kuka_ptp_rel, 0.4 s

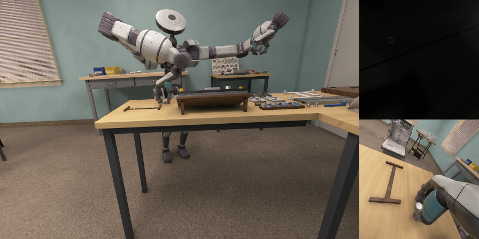R joints 147 32 -126 103 -67 100 16, 643 -207 782, -3 -3 -100, -71 -71 4, 34, tips 22 31 153, 34 85 154, 9 85 154. L joints 128 86 -71 93 131 -114 -86, 521 570 1018, -1 0 -100, 33 94 0, 4, tips 25 -41 134, 26 -75 135, 9 -54 93. Torso joints 266. Base. Camera 1579 -406 969, -91 28 -31, 31 95 -5

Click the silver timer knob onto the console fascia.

R: GRIP(22.4)
R: SET_thumb({thumb_x 0.1, thumb_y 6.5, thumb_z -0.5})
R: SET_index({index_x 0.0, index_y -5.9, index_z 0.0})
R: SET_middle({middle_x 0.0, middle_y -5.9, middle_z 0.0})
